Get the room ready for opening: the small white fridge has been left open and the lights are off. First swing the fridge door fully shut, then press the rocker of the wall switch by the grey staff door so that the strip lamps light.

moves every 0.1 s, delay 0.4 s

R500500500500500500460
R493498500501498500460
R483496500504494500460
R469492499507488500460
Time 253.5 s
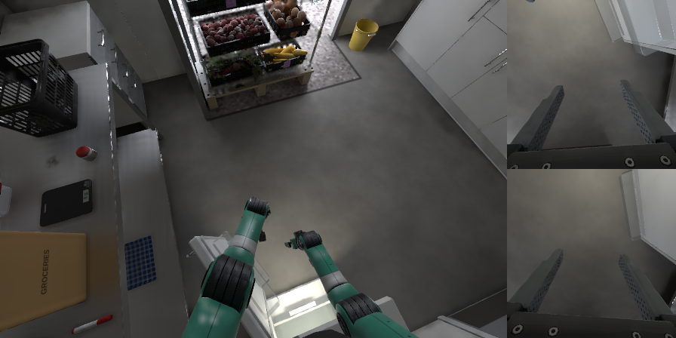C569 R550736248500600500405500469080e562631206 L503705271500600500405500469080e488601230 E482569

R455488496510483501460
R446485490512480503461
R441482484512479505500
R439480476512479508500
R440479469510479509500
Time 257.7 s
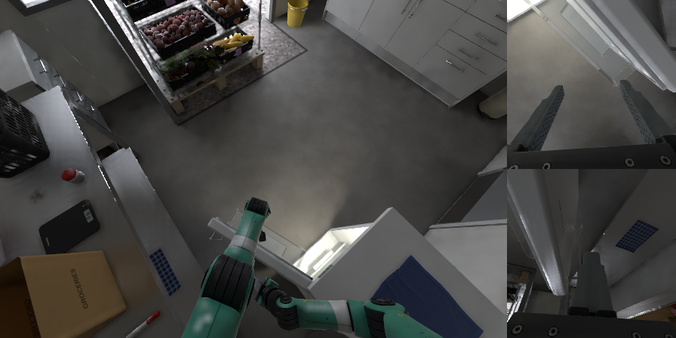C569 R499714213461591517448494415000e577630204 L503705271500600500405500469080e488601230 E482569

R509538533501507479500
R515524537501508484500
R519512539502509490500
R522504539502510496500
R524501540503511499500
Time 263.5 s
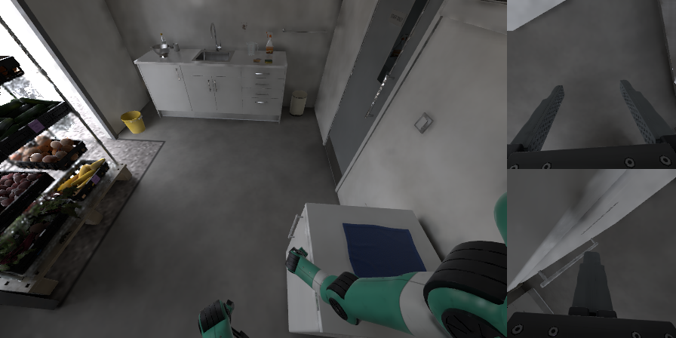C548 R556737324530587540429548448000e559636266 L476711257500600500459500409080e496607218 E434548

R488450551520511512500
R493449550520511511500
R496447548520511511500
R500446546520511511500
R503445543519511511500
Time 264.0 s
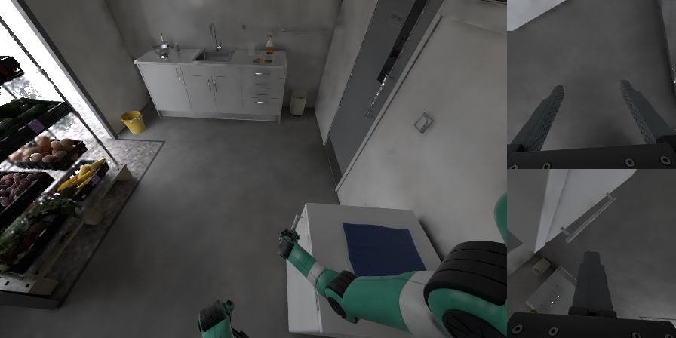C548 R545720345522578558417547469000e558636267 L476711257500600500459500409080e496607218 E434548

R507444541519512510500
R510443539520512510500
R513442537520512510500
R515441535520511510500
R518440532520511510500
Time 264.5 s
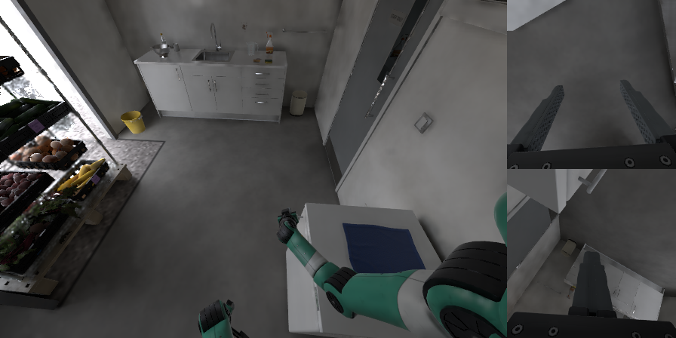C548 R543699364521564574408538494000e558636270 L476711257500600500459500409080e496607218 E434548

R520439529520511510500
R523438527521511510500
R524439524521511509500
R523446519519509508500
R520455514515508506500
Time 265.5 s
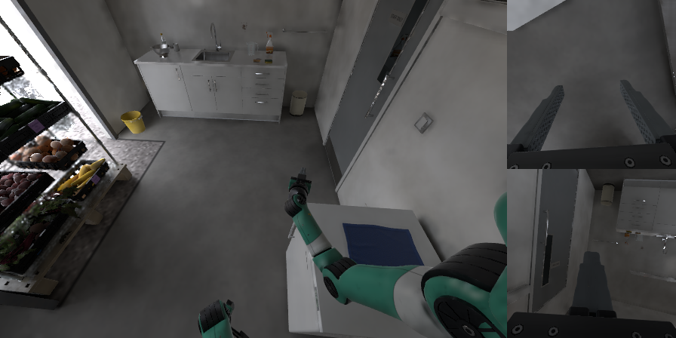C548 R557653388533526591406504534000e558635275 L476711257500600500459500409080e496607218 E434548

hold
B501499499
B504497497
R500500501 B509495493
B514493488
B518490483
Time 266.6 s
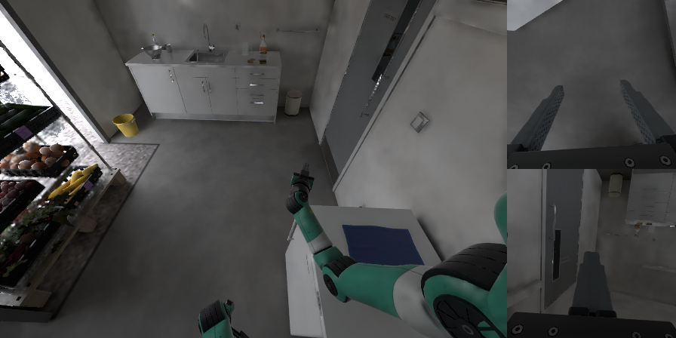C548 R559649389535523591407500536000e558634275 L476711257500600500459500409080e497607217 E434548

B542475462
B545473458
B549471455
B552469452
B554467450
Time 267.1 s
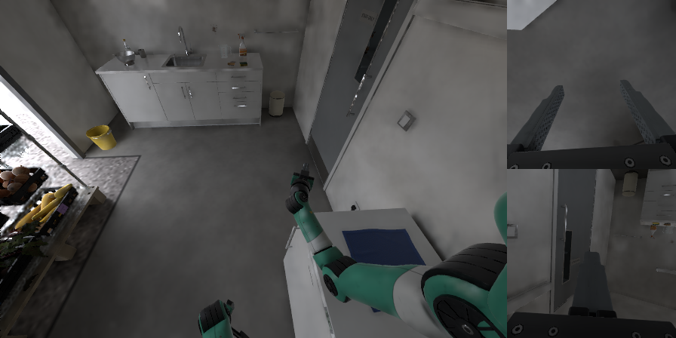C548 R559649389535523591407500536000e559634274 L476711257500600500459500409080e498607216 E434548

B556466447
B558465445
B561463444
B563462443
B564461441
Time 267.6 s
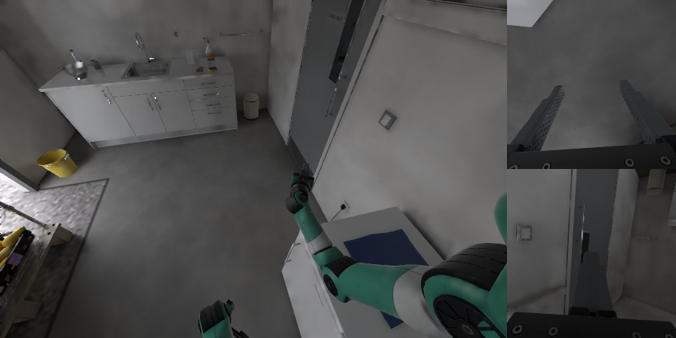C548 R559649389535523591407500536000e559634274 L476711257500600500459500409080e498607215 E434548

B564460439
B565459439
B565460439
R500500500 B565460439
B565460439
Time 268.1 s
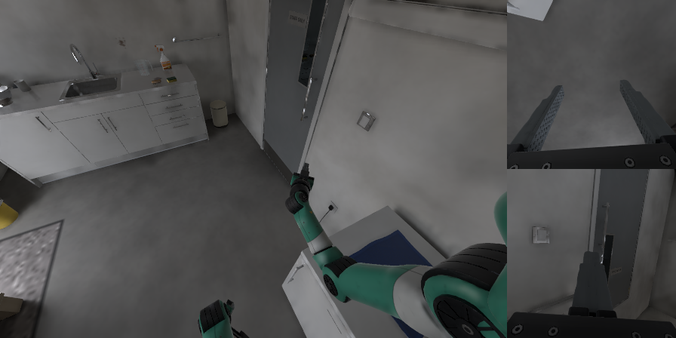C548 R559649389535523591407500536000e559634273 L475711257500600500459500409080e499607214 E434548

B565460440
B564460440
B563461441
B562462443
B560464445
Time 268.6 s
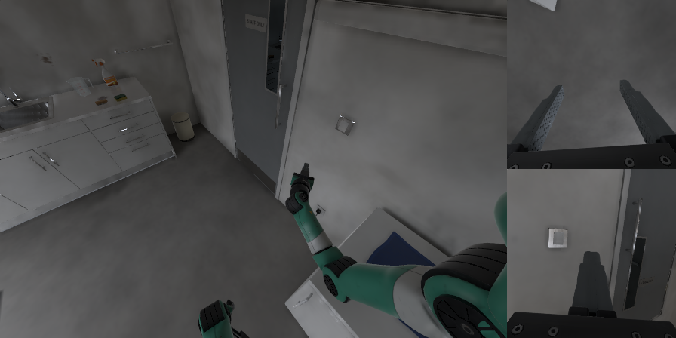C548 R559649389535523591407500536000e559634273 L476711257500600500459500409080e499607214 E434548

B558465446
B555467448
B553468451
B550470454
B547472456
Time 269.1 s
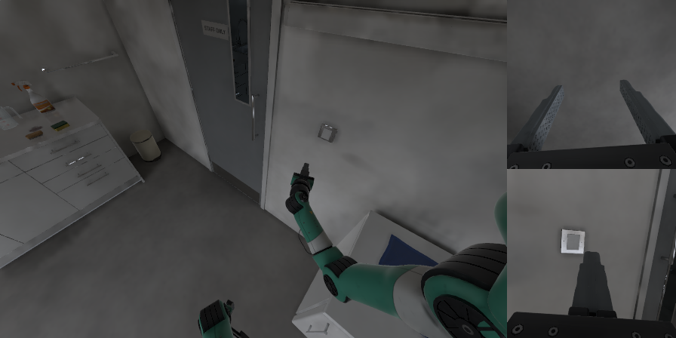C548 R559649389535523591407500536000e559634274 L475711257500600500459500409080e498607214 E434548

B544474459
B541476463
B537479467
B533481470
B528483473
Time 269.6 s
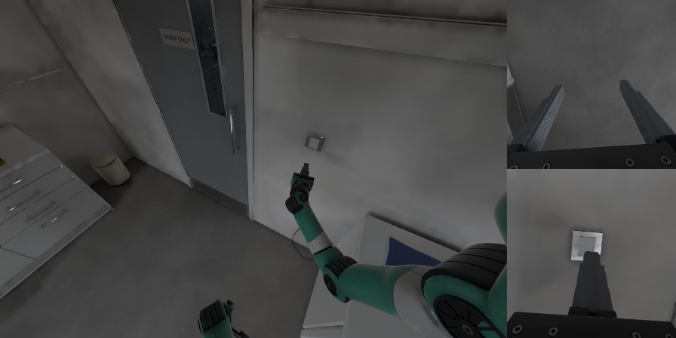C548 R559649389535523591407500536000e559634274 L476711257500600500459500409080e498607215 E434548

B524486477
B520489482
B516491486
B512494490
B507496494
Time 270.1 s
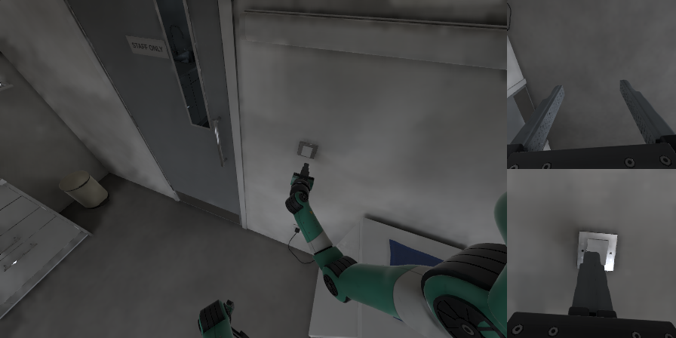C548 R559649389535523591407500536000e558634275 L476711257500600500459500409080e497607217 E434548

hold
hold
hold
hold
hold
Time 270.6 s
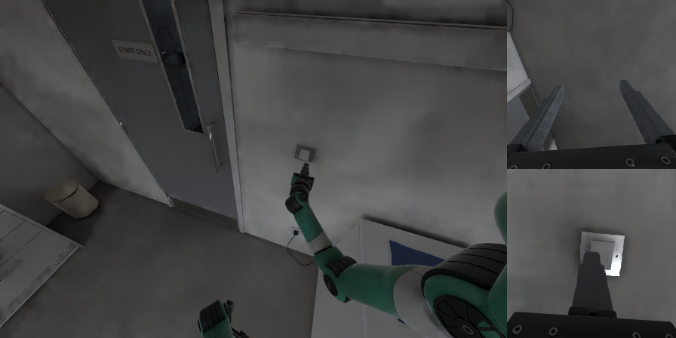C548 R559649389535523591407500536000e558634276 L475711257500600500459500409080e496607218 E434548

R496504509
R493509519500499500500
R493511527
R497511528500498500500
R501508524
R503506520
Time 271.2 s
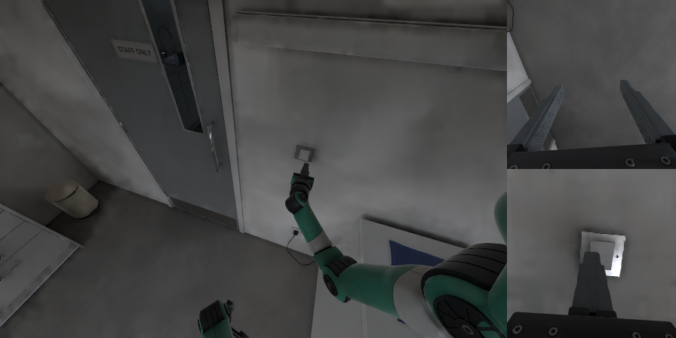C548 R559649390535523591407500536000e558634277 L476711257500600500459500409080e496607218 E434548

R504504514
R503503510
R502502507
R502502506
R503502507
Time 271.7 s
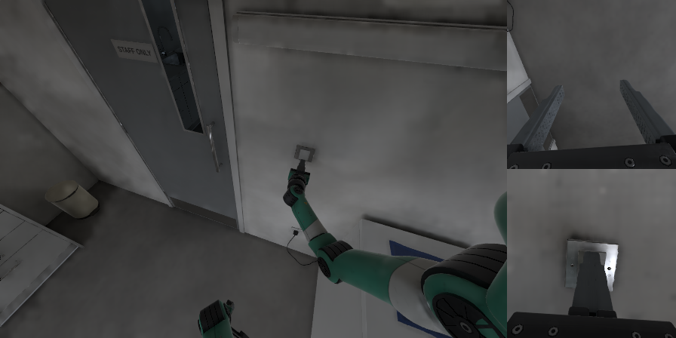C548 R558653400534522591406501534000e555630287 L476711257500600500459500409080e496607218 E434548

R503502507
R502501505
hold
hold
hold
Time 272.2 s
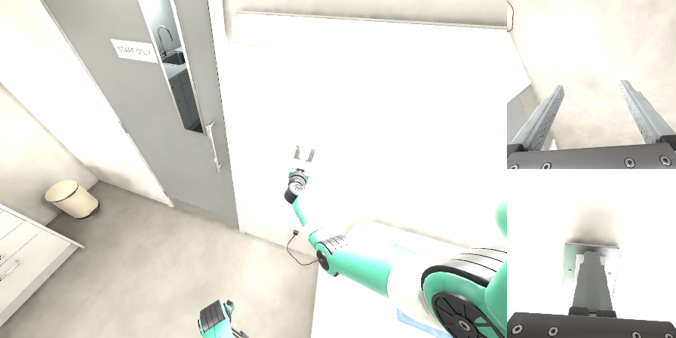C548 R559654403533522592406501534000e555629289 L476711257500600500459500409080e496607218 E434548

R498497494
R493494481500500501540
R487490463500500501540
R481488449500500500540
R475484446501498500540
R471482448502496500540
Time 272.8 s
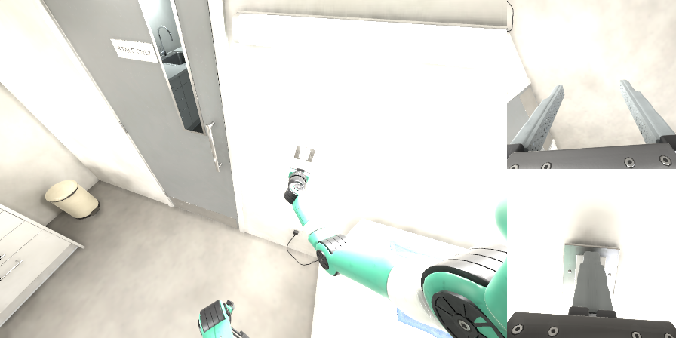C548 R558654402533522592406500534000e555629289 L476711257500600500459500409080e496607218 E434548

R469482457503494500540
R471483467504493500532
R479488480
hold
hold
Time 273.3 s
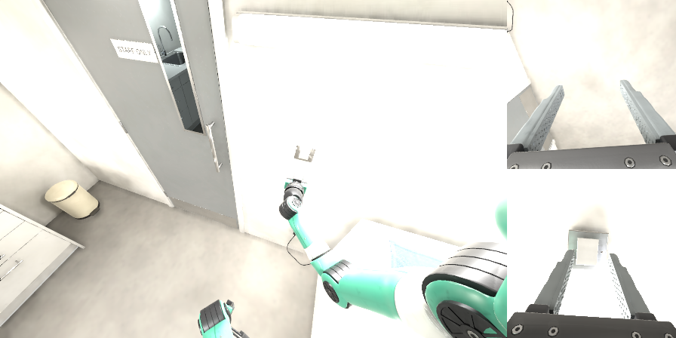C548 R550648384531522593405499532055e557635274 L476711257500600500459500409080e496607218 E434548

R499499499
R500500500500499500500
R500500500
hold
hold
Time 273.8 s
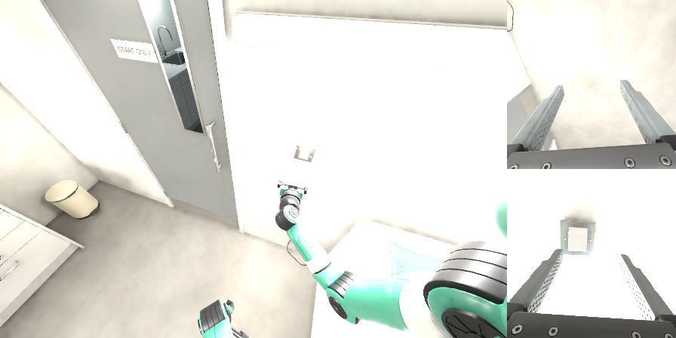C548 R543645377526519595404498527079e559636267 L476711257500600500459500409080e496607218 E434548

hold
hold
hold
hold
hold
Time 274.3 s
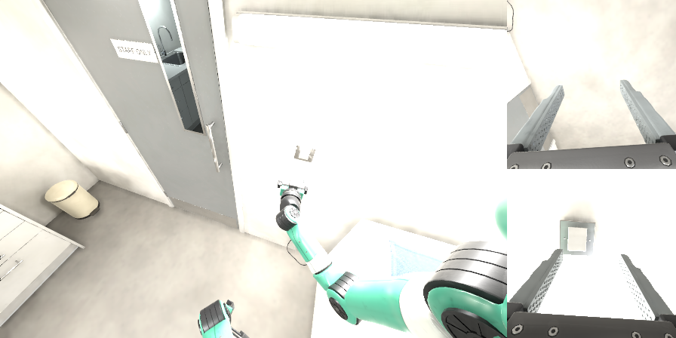C548 R543645377525519595403498526079e559636267 L476711257500600500459500409080e496607218 E434548

hold
hold
hold
hold
hold
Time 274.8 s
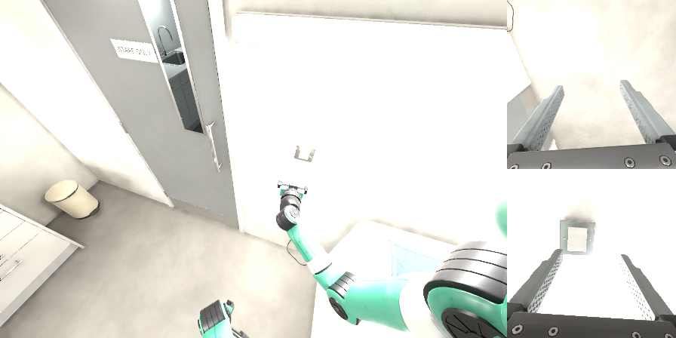C548 R543645377525519595403498526079e559636267 L476711257500600500459500409080e496607218 E434548

done
